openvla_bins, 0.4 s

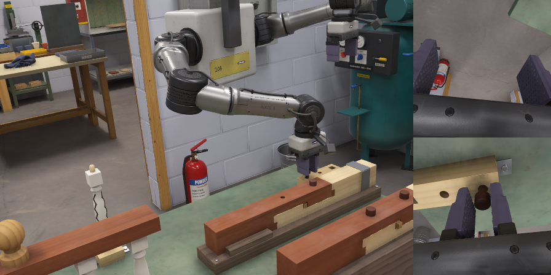R 284 87 1217, 8 93 35, -85 25 -47, 21. L 423 -259 1346, 8 93 35, -72 30 -62, 94. Base. Camera 609, -8 -93 -35

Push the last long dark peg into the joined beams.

128 127 127 128 128 128 1 128 128 128 128 128 128 255 128 128 128
